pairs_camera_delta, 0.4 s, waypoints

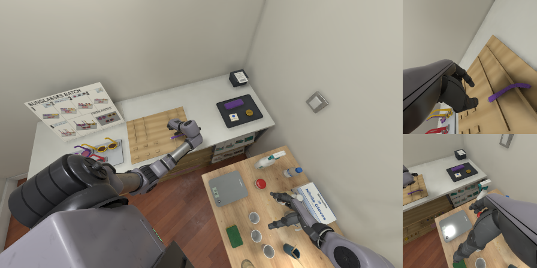R 268 282 512, -57 38 73, 44 -61 66, 96, tips 15 -12 123, 26 105 124, 5 106 125, -16 106 122, -40 102 103. L -174 -21 885, -44 50 75, 45 84 -30, 14, tips 15 -26 124, 22 -67 126, 5 -44 74, -11 -40 66, -27 -38 59. Base. Head 46 65. Camera 1727, 0 -42 -91

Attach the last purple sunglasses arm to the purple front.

R: position x=+0 y=+0 z=+0 rotation rx=+0.0 ry=-0.1 rz=+0.0 thumb thumb_x=+0 thumb_y=+0 thumb_z=+0 index index_x=+0 index_y=+0 index_z=+0 ring ring_x=+0 ring_y=+0 ring_z=+0 | L: position x=-3 y=+37 z=+79 rotation rx=+1.2 ry=-8.8 rz=+1.4 grip=-1 thumb thumb_x=+0 thumb_y=+0 thumb_z=+0 index index_x=+0 index_y=+0 index_z=-1 middle middle_x=+0 middle_y=+0 middle_z=+0 ring ring_x=+0 ring_y=+0 ring_z=+0 little little_x=+0 little_y=+0 little_z=-1 | base forward=+0 left=+0 turn_left=+0.0
